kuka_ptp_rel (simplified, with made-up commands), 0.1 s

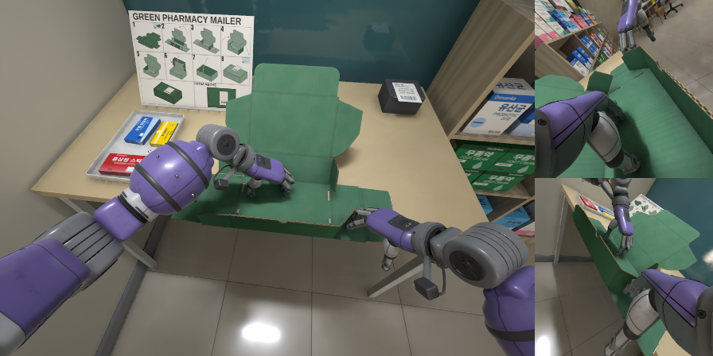R joints 11 46 -12 127 43 -59 -3, 370 -191 39, 3 2 -100, 81 59 4, 93, tips 15 -8 124, 21 101 126, 4 100 126, -12 102 122. L joints 55 24 -42 85 63 -67 -47, 495 45 17, 6 0 -100, -21 98 -1, 70, tips 16 -3 124, 21 -89 125, 4 -87 125, -13 -89 122. Torso joints 466. Base. Head 7 53. Camera 141 8 546, 60 7 -79, 12 -99 0

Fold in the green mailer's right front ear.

R: PTP_REL {A1 3.99, A2 -0.11, A3 -2.85, A4 -2.19, A5 3.74, A6 -0.60, A7 -4.41}
R: GRIP(93.5)
R: SET_middle({middle_x -0.3, middle_y 1.4, middle_z -0.6})
L: GRIP(65.8)
